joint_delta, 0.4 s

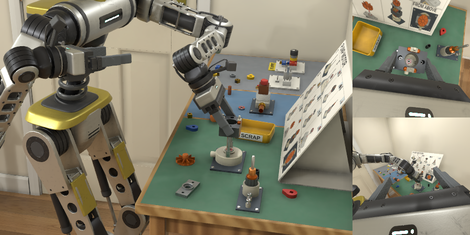R joints -12 42 59 130 -50 79 -40, 295 -292 349, 51 86 -7, 85 -50 13, 110. L joints 77 3 -87 91 -137 98 97, 492 -38 112, 55 14 -82, 23 -97 -1, 70. Torso joints 428. Base. Camera 944 -1324 753, -39 82 -42, 90 43 1

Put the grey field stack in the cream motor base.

R499499500501500501500500 L505501480500504486513490 B500500500
